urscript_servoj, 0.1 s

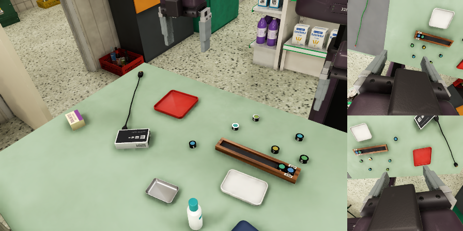R joints 32 17 29 93 0 41 -32, 391 -398 1104, 0 0 -100, 0 -100 0, 94. L joints -32 34 19 94 0 33 32, 413 -29 1035, 0 0 -100, 0 -100 0, 94. Torso joints 848. Camera 894 -63 1381, -59 -49 -64, -55 83 -12
servoj([0.5640, 0.2988, 0.5008, 1.6206, 0.0000, 0.7208, -0.5641]) # right
rq_move(0) # right
servoj([-0.5525, 0.5981, 0.3361, 1.6382, -0.0002, 0.5686, 0.5527]) # left
rq_move(0) # left
set_torso([0.848])

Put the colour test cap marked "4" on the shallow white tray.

servoj([0.5637, 0.3011, 0.5001, 1.6183, 0.0005, 0.7229, -0.5642]) # right
rq_move(19) # right
servoj([-0.5522, 0.5993, 0.3350, 1.6365, -0.0008, 0.5716, 0.5529]) # left
